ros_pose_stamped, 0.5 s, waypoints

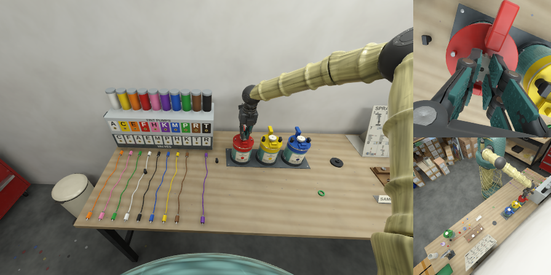R 833 -204 187, 0 0 -100, 3 -100 0, 13. Base. Camera 129 0 820, 73 0 -68, -1 -100 0
pose: {position: {x: 0.8328, y: -0.2036, z: 0.1868}, orientation: {x: 1.000, y: 0.014, z: 0.001, w: 0.001}}
gripper: {position: 0.0132}
base: {forward: 0.0000, left: 0.0000, turn_left: 0.000}

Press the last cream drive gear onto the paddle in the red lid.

pose: {position: {x: 0.8338, y: -0.2039, z: 0.1844}, orientation: {x: 1.000, y: 0.014, z: -0.001, w: 0.000}}
